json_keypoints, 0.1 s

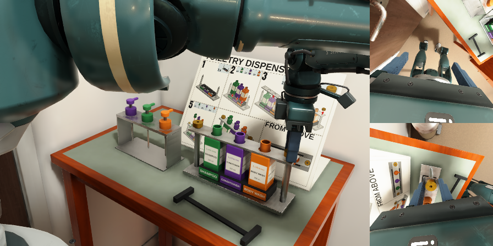R 357 -458 904, -1 0 -100, -100 10 1, 35. L 279 74 1137, 0 0 -100, 0 -100 0, 110. Base. Camera -291 -303 1257, 90 10 -42, 12 -99 1
{"right": {"points": [357.7, -458.2, 1023.5, 384.3, -460.4, 903.3, 329.4, -454.9, 903.7]}, "left": {"points": [278.9, 73.6, 1256.5, 279.1, 8.6, 1136.6, 279.0, 138.6, 1136.5]}, "base": [0.0, 0.0, 0.000]}

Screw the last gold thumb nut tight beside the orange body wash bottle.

{"right": {"points": [356.9, -458.8, 1023.6, 382.7, -448.5, 903.7, 330.9, -467.4, 903.6]}, "base": [0.1, 0.0, 0.000]}
